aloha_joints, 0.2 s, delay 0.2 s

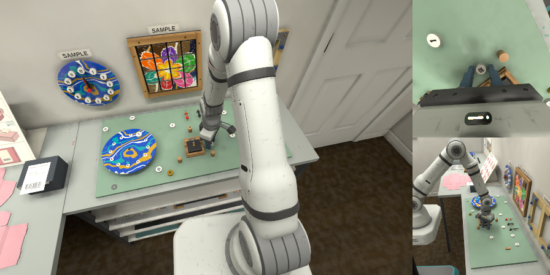R joints -8 39 121 -1 20 -49, 500 62 27, 0 0 -100, -85 53 0, 34. Torso joints 525. Base. Head -7 53. Camera -3 141 748, 59 -7 -80, -12 -99 0
[-0.143, 0.675, 2.111, -0.011, 0.354, -0.858, 0.31, 0.525, 0.000, 0.000, 0.000, -0.119, 0.930]

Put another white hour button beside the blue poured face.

[-0.143, 0.674, 2.110, -0.011, 0.356, -0.858, 0.00, 0.525, 0.000, 0.000, 0.000, -0.117, 0.929]
